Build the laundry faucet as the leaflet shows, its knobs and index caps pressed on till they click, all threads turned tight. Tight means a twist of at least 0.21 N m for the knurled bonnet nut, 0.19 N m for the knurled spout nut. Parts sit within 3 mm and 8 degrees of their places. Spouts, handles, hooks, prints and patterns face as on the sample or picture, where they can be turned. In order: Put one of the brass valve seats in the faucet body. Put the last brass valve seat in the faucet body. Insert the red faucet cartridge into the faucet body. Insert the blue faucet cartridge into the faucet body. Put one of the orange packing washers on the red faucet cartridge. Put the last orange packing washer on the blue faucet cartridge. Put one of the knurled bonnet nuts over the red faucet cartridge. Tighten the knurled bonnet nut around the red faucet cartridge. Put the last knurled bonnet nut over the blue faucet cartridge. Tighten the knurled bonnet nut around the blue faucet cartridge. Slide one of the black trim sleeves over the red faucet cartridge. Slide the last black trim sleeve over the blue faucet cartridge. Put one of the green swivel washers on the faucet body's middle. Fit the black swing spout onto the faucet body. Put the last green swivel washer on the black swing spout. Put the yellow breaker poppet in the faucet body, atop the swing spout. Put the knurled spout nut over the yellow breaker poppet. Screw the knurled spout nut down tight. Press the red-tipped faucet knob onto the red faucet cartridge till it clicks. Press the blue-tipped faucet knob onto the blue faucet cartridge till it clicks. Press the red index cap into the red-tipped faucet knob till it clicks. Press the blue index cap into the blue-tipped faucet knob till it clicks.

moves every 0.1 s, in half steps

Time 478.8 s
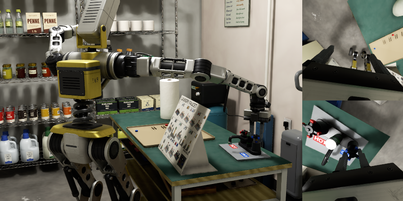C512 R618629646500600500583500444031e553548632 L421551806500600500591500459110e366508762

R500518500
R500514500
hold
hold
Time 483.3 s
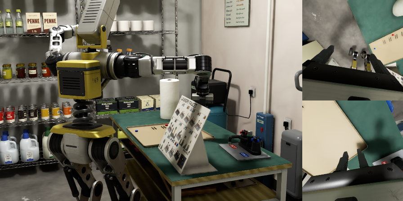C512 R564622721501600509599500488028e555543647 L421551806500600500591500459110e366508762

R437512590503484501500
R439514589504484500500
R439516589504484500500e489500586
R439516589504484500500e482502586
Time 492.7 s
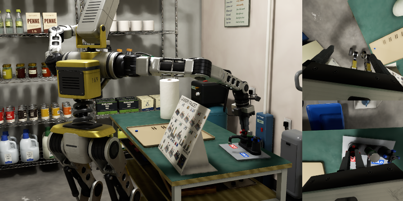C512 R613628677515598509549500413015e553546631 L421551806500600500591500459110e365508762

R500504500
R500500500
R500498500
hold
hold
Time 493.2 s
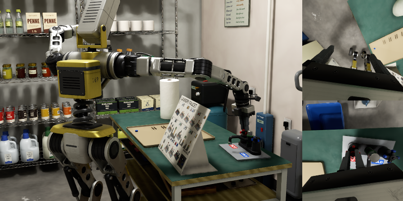C512 R613628677515599509550500413015e553546631 L421551807500600500591500459110e365508762

R500498500500500500513
hold
hold
hold
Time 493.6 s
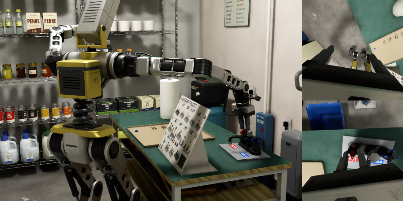C512 R613627677515599509550500413028e553546631 L421551806500600500591500459110e366508762

R498492501
R497480502
R485472509
R463470520
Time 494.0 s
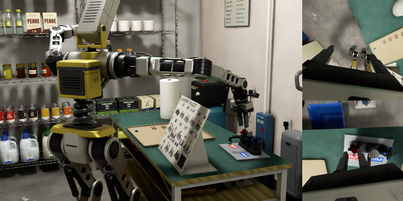C512 R611623679515599509550500413028e552545628 L421551806500600500591500459110e365508762

R439474535498500501500
R420482546498498504500
R410490552
R407494552498498504500
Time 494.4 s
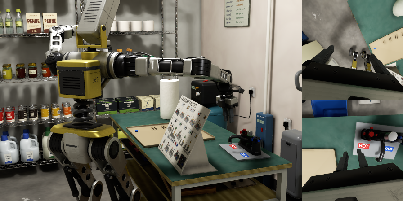C512 R593619688513599508550500414028e551545624 L421551807500600500591500459110e365508762

R406498553
R405502556499498505500
R404506554
R406506553499498503500
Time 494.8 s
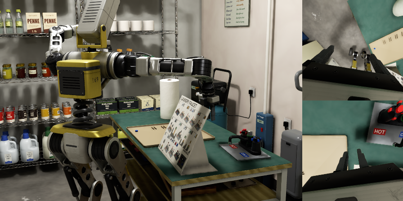C512 R571619700511599507552500414028e552545627 L421551806500600500591500459110e366508762

R406506553498498504500e514498543
R407508554e516496553
R408510556499498505500
R407512552
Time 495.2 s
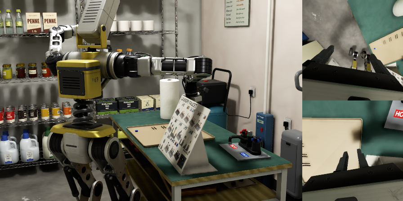C512 R551621712508600505553500415028e554545638 L421551807500600500591500459110e365508762

R407512552498498504500
R406512553
R407514554499498503500
R408514553499498505500e494508586
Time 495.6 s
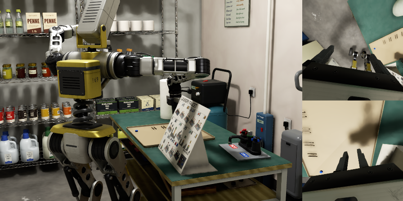C512 R530624723506600504554500416028e555547656 L421551806500600500591500459110e366508762

R407514552e487508590
R407516552499498503500e479514592
R407518552498498504500e472518592
R408520553e463522593
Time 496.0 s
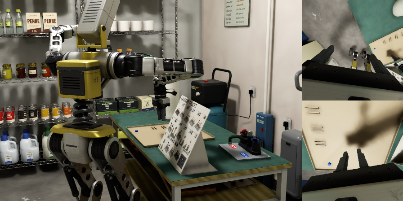C512 R509628734504600502555499416028e550550676 L421551806500600500591500459110e366508762

R408522553499498503500e459520586
R410524552499498503500
R409526551498498504500
R409530551499498505500
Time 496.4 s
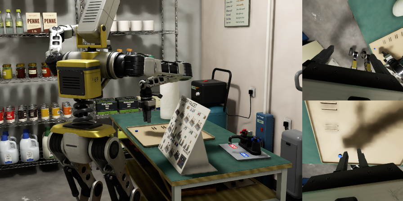C512 R488633745502600500556499417028e539555695 L421551806500600500591500459110e365508762

R419534547
R432538539
R453538526501498502500
R476534515
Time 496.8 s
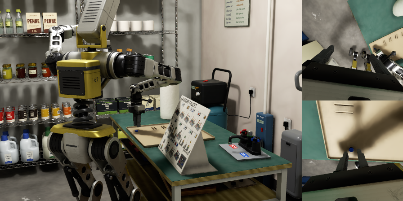C512 R475642753500600500557500418028e526562706 L421551807500600500591500459110e365508762

R491524505
R498512501500500500500
R502506499
hold
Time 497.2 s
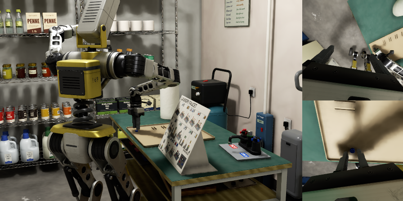C512 R475644753500600500557500418028e524565706 L421551806500600500591500459110e365508762

hold
R500500500
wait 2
R501508502
R499518503
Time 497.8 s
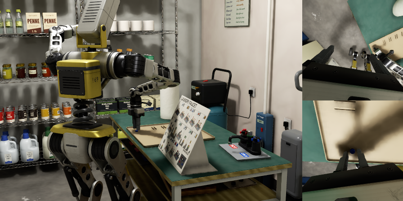C512 R475646753500600500557500418028e524565706 L421551806500600500591500459110e365508762

R498520501
R500518500
hold
R500504500
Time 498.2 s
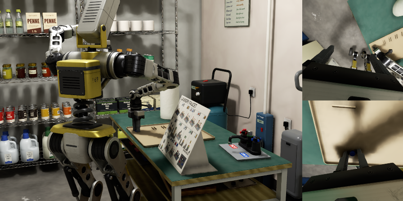C512 R475649753500600500557500418028e523567706 L421551806500600500591500459110e365508762

hold
R500500500500500500472
hold
hold
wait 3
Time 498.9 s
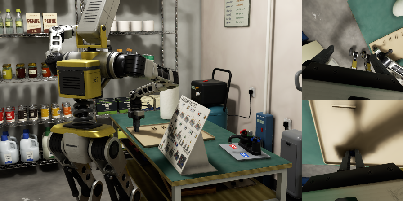C512 R475649753500600500557500418015e523567706 L421551806500600500591500459110e365508762

R500484500
R502470499
R515460493
R535458484e536466483
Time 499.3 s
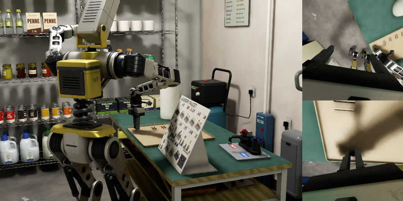C512 R476643753500600500557500418015e526564706 L421551807500600500591500459110e365508762

R558458472
R578462459498502501500
R587466451
R590470448
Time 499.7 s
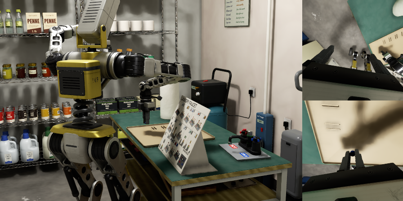C512 R492634745500600500556500417015e539557694 L421551806500600500591500459110e366508762

R589474446500502500500
R589478443
R589480443e540472415
R588480441499502498500
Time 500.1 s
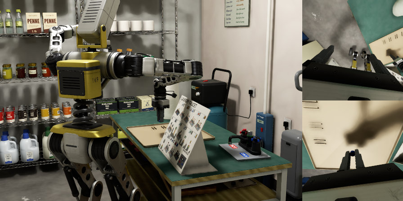C512 R512629733499600500555501417015e550551675 L421551806500600500591500459110e365508762

R587482440
R587484440
R587482440
R588484437500502500500
